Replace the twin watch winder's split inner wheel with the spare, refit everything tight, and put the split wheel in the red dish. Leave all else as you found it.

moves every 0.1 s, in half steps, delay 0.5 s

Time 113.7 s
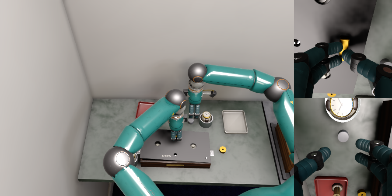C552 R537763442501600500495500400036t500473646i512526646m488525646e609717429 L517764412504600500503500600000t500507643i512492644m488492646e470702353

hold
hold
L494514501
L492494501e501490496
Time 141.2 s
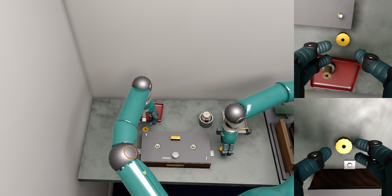C552 R566776405499600500499500400033t500474646i512524647m488525647e637720431 L485767430499600500400499501033t500526645i512476647m488476646e473704357

L500532500
L500520500
L500508500
hold
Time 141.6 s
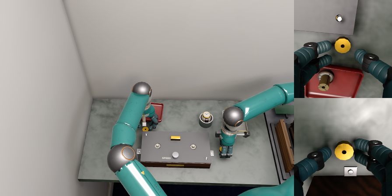C552 R566781405500600500499500400033t500474646i512524647m488525647e636722432 L484776430500600500400500500033t500526645i512476647m488476646e472707357

L498500500
hold
Rt500504500i500496500m500495500 Lt500496500i500504500m500504500
Rt500505500i500495500m500494500 Lt500495500i500505500m500505500
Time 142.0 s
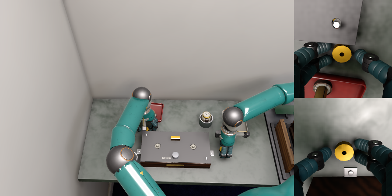C552 R566781406500600500499500400033t500474646i512524647m488525647e636723432 L484782430500600500400500500033t500526645i512476647m488476646e470710358

Rt500505500i500495500 Lt500495500i500505500
Rt500505500i500495500m500494500 Lt500495500i500505500m500505500
Rt500505500i500495500m500494500 Lt500495500i500505500m500505500
Rt500500499i500495500m500499500 Lt500501500i500501500m500505500
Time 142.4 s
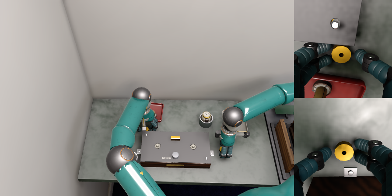C552 R566781406500600500499500400033t500474646i512524647m488525647e636723432 L484782430500600500400500500033t500526645i512476646m488476646e470710358

Rt500504499i500497499m500496499 Lt500497499i500503499m500502499
Rt500510496i500494497m500492497 Lt500491497i500507498m500505498
Rt500516494i500491496m500488495 Lt500484494i500510496m500508496
Rt500514495m500490496 Lt500484494i500512496m500510496
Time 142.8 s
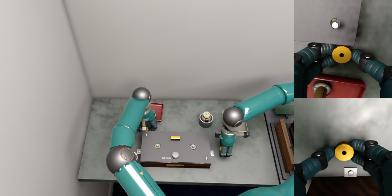C552 R566781406500600500499500400022t500480646i512519647m488519647e636723432 L484782430500600500400500500021t500520646i512481647m488482647e470710358

R500498500m500489496 L502498500m500511496
R500484500 L500482500i500513495
R498466500500498500500 L500462500
R493446495500496500500 L500442500
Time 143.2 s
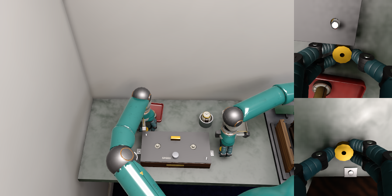C552 R566781406500600500499500400019t500481645i512517646m488517647e636723432 L484782430500600500400500500018t500518645i512482647m488484646e470710358

R487432490500492500500 L500430500500502500500
R473434479500492500500e465464495 L502430498500508500500
R458444471500492500500t500515494i500490496m500487495e447466495 L503442494500518500500
R447462465500492500500e433474495 L507462477500544500500
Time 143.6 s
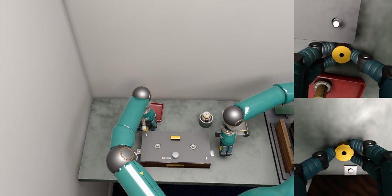C552 R566778406500600500500500400019t500481645i512517646m488517647e636721431 L484778430500600500400500500018t500518645i512482646m488484646e471709357

R442474459500492500500e427480494 L511480462500570500500
R446488461500492500500i500490497e430486491 L515492458500582500500
R453494466500492500500 L513498464500580500500
R462500475500492500500 L511502474500566500500e485498482
